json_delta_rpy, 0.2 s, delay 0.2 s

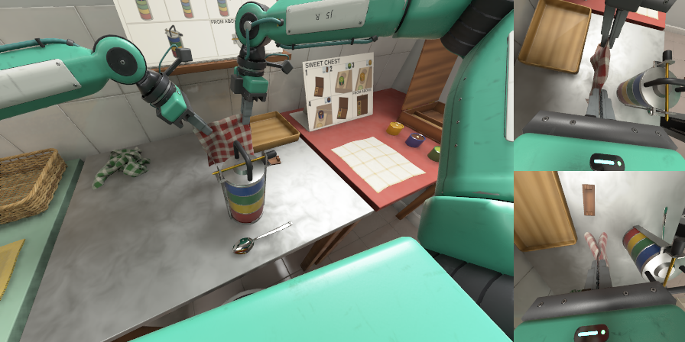R 571 -129 224, -2 17 -99, -99 -13 0, 3. L 556 -16 223, 7 -55 -83, -99 -13 0, 4. Base. Camera 133 -26 484, 65 -21 -73, -30 -95 0

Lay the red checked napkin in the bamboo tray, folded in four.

{"right": {"position": {"x": -0.1, "y": -0.4, "z": 0.0}, "grip": 0.00}, "left": {"position": {"x": -0.1, "y": -0.4, "z": 0.1}, "grip": 0.06}, "base": {"forward": 13.3, "left": -14.3, "turn_left": -0.5}}
